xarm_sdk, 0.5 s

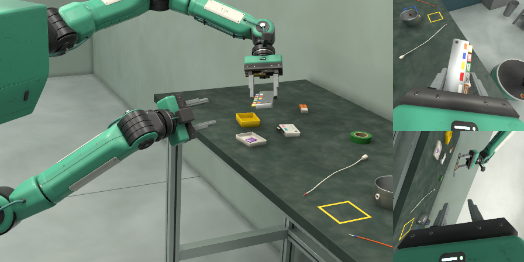R 627 206 1034, 26 96 -1, -52 15 84, 46. L 606 557 990, 37 -60 -71, -90 -41 -13, 57. Camera 1418 -1087 1553, -50 79 -35, 84 54 3
right.set_servo_cartesian([627.4, 205.7, 1034.4, 90.8, 33.0, 165.1])
right.set_gripper_position(354)
left.set_servo_cartesian([606.2, 557.1, 990.3, -169.9, -44.1, -72.4])
left.set_gripper_position(441)

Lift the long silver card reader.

right.set_servo_cartesian([651.4, 282.7, 1018.6, 91.1, 15.0, 163.4])
left.set_servo_cartesian([654.9, 458.2, 1016.3, -164.4, -43.4, -96.6])
left.set_gripper_position(394)
